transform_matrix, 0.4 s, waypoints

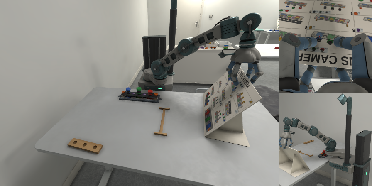R 459 526 244, 10 12 -99, -64 77 3, 58, tips 0 -39 157, 39 0 157, 0 38 158, -38 0 157. Base. Camera 1165 189 568, -82 -23 -52, -23 97 -7
matrix: -0.763 -0.639 0.098 0.459 -0.628 0.768 0.121 0.526 -0.153 0.031 -0.988 0.244; gripper: 0.058; thumb: 0.000 -0.039 0.157; index: 0.039 0.000 0.157; middle: 0.000 0.038 0.158; ring: -0.038 0.000 0.157
base: 0.000 0.000 0.000

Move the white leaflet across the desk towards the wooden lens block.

gripper: 0.045; thumb: 0.000 -0.033 0.157; index: 0.033 0.000 0.157; middle: 0.000 0.031 0.158; ring: -0.031 0.000 0.157
